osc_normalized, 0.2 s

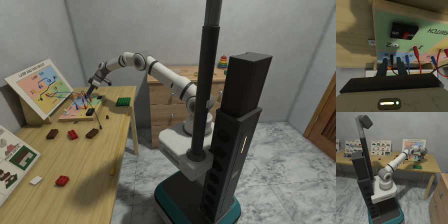R 789 371 61, 19 62 -76, -96 30 0, 26. Base. Camera -446 601 567, 68 -53 -51, -61 -79 0

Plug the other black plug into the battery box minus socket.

[-0.134, -0.151, 0.139, -0.064, 0.020, -0.062, 0.54, 0.000, 0.000, 0.000]
